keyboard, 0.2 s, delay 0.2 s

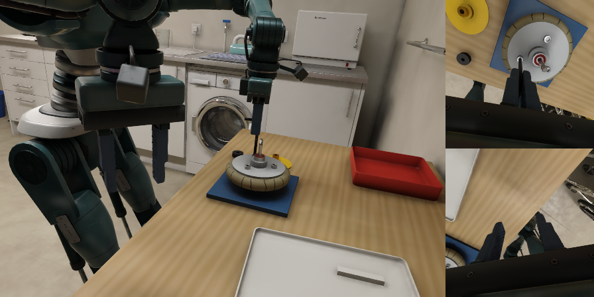R -97 189 349, -1 100 0, -87 -1 -49, 49. L 92 231 688, -1 100 -1, -18 -1 -98, 5. Base. Camera 371, 2 38 92, 100 -6 0

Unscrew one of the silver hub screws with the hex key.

L> s1 q19 x5
